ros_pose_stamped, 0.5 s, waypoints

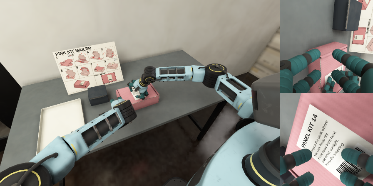R 649 -126 80, 45 12 -88, -85 -23 -47, 35, tips 19 -25 109, 19 26 110, -19 26 111, -19 -25 109. L 547 59 169, 69 -19 -70, 68 -19 71, 16, tips 19 16 131, 19 -16 131, -19 -16 131, -19 16 132. Base. Camera 138 239 701, 56 -44 -70, -62 -78 0
right_pose: {position: {x: 0.6486, y: -0.1265, z: 0.0802}, orientation: {x: -0.770, y: 0.591, z: -0.149, w: 0.190}}
right_gripper: {position: 0.0349}
right_thumb: {thumb_x: 0.0186, thumb_y: -0.0250, thumb_z: 0.1092}
right_index: {index_x: 0.0186, index_y: 0.0261, index_z: 0.1104}
right_middle: {middle_x: -0.0186, middle_y: 0.0264, middle_z: 0.1107}
right_ring: {ring_x: -0.0186, ring_y: -0.0250, ring_z: 0.1095}
left_pose: {position: {x: 0.5473, y: 0.0590, z: 0.1695}, orientation: {x: 0.734, y: 0.558, z: 0.234, w: 0.308}}
left_gripper: {position: 0.0164}
left_thumb: {thumb_x: 0.0186, thumb_y: 0.0162, thumb_z: 0.1309}
left_index: {index_x: 0.0186, index_y: -0.0165, index_z: 0.1313}
left_middle: {middle_x: -0.0186, middle_y: -0.0159, middle_z: 0.1312}
left_ring: {ring_x: -0.0186, ring_y: 0.0160, ring_z: 0.1316}
base: {forward: 0.0000, left: 0.0000, turn_left: 0.000}

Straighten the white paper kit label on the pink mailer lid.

right_pose: {position: {x: 0.6280, y: -0.1219, z: 0.0699}, orientation: {x: -0.769, y: 0.592, z: -0.146, w: 0.192}}
right_gripper: {position: 0.0414}
right_thumb: {thumb_x: 0.0186, thumb_y: -0.0255, thumb_z: 0.1092}
right_index: {index_x: 0.0186, index_y: 0.0434, index_z: 0.1147}
right_middle: {middle_x: -0.0186, middle_y: 0.0351, middle_z: 0.1123}
right_ring: {ring_x: -0.0186, ring_y: -0.0251, ring_z: 0.1096}
left_pose: {position: {x: 0.5492, y: 0.0604, z: 0.1692}, orientation: {x: 0.734, y: 0.560, z: 0.234, w: 0.305}}
left_index: {index_x: 0.0186, index_y: -0.0161, index_z: 0.1309}
left_middle: {middle_x: -0.0186, middle_y: -0.0163, middle_z: 0.1311}
base: {forward: 0.0000, left: -0.0001, turn_left: 0.000}
